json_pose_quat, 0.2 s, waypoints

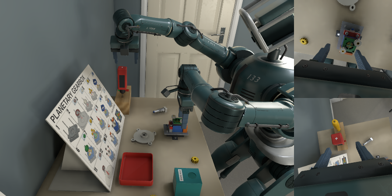R 577 -170 276, -4 -50 -87, -100 7 1, 74. L 348 11 80, 0 1 -100, -9 -100 -1, 74. Base. Camera 577 743 576, -9 -88 -47, -100 9 3
{"right": {"position": [0.577, -0.170, 0.276], "rotation": [0.192, 0.660, -0.705, 0.174], "gripper": 0.074}, "left": {"position": [0.348, 0.011, 0.080], "rotation": [0.005, -0.999, 0.046, 0.001], "gripper": 0.074}, "base": [0.000, 0.000, 0.000]}

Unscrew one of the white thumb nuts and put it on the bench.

{"left": {"position": [0.347, 0.011, 0.080], "rotation": [0.002, -0.999, 0.046, -0.002], "gripper": 0.034}}
